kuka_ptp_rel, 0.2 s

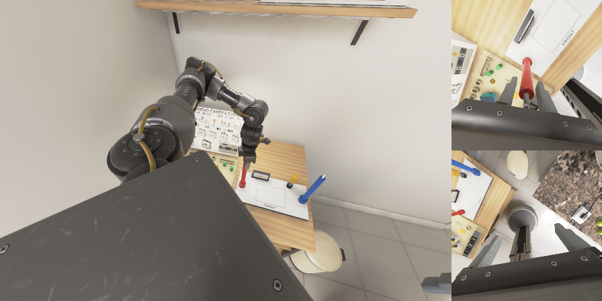R joints 128 28 -92 137 -74 35 -156, 351 -161 536, 0 0 -100, 0 -100 0, 110. L joints 89 58 -114 117 -69 -11 -61, 412 386 237, 0 1 -100, -47 -88 -1, 39. Torso joints 921. Base. Head 58 49. Camera 91 66 835, 35 56 -75, 85 -53 0

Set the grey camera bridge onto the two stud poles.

R: PTP_REL {A1 0.07, A2 0.12, A3 0.10, A4 0.24, A5 0.07, A6 0.05, A7 0.19}
L: PTP_REL {A1 1.92, A2 0.28, A3 0.67, A4 1.49, A5 -2.02, A6 1.44, A7 1.46}
